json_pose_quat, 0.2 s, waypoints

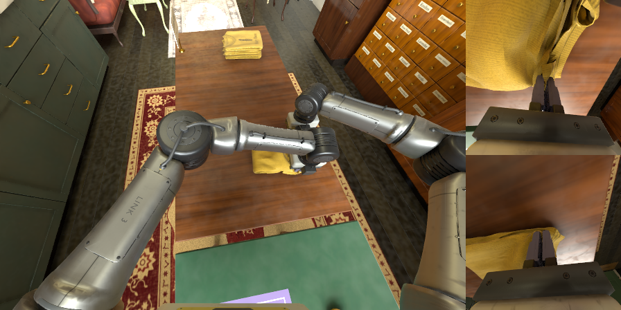R 564 -248 37, -7 -7 -99, 2 -100 7, 3. L 430 -233 41, 8 -6 -99, 2 -100 7, 4. Base. Head 0 64. Camera 222 0 557, 44 0 -90, 0 -100 0
{"right": {"position": [0.564, -0.248, 0.037], "rotation": [0.034, 0.999, 0.009, -0.037], "gripper": 0.003}, "left": {"position": [0.430, -0.233, 0.041], "rotation": [0.033, 0.999, 0.009, 0.042], "gripper": 0.004}, "base": [0.000, 0.000, 0.000], "head": [0.000, 1.118]}

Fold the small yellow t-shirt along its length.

{"right": {"gripper": 0.025}, "left": {"position": [0.430, -0.234, 0.041], "gripper": 0.025}}
